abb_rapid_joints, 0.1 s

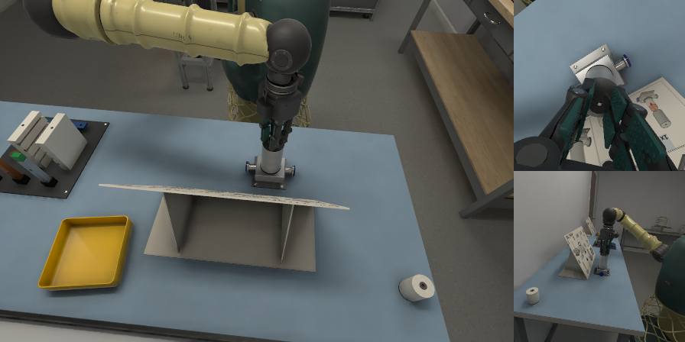R joints 139 54 62 119 -60 -90 -51, 581 -237 1024, 0 -1 -100, 95 33 0, 22. Torso joints 456. Base. Camera 969 -422 1504, -52 19 -83, 31 95 3
MoveAbsJ [139.1,54.3,62.2,119.4,-60.2,-89.7,-50.9], vmax, fine, tool0;
g_MoveTo 22.1;
Set_torso [455.7];
Set_base [0.0,0.0,0.0];

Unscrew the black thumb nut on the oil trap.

MoveAbsJ [136.3,55.1,65.6,119.4,-61.3,-91.2,-75.5], vmax, fine, tool0;
g_MoveTo 13.7;
Set_torso [454.8];
Set_base [0.3,0.0,0.0];
